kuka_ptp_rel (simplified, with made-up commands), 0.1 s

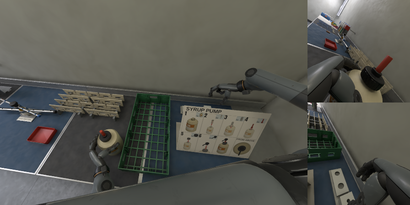R joints 10 86 -27 86 123 -48 -38, 500 -480 1006, -11 23 -97, 91 42 0, 61, tips 16 8 124, 27 85 125, 6 86 125, -13 40 67. L joints -45 22 -22 106 -116 -34 -149, 369 203 953, 87 -40 -28, -42 -91 -3, 96, tips 17 20 118, 28 -99 125, 6 -104 124, -17 -101 122. Torso joints 816. Base. Head -10 53. Camera 123 -14 1562, 59 -11 -80, -17 -98 0

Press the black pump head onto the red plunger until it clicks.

R: PTP_REL {A1 1.18, A2 -3.16, A3 0.40, A4 -6.42, A5 -0.20, A6 -3.61, A7 -4.26}
R: GRIP(61.5)
L: GRIP(90.3)
